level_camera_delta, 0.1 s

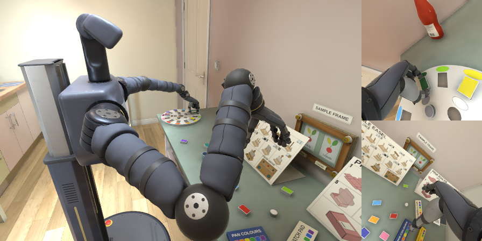R 241 313 528, 0 100 0, 97 0 24, 96, tips 15 -12 123, 21 106 124, 4 106 125, -13 107 122, -28 104 102. L 93 571 1440, 0 100 0, -93 0 -36, 21, tips 16 -22 124, 15 -71 125, 6 -45 62, -10 -43 56, -22 -42 51. Base. Camera 604, -1 41 91, 100 2 0

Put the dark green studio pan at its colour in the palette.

L500500500500500500501t500502500i500499500m500501501r500500500l501501501 B500500500
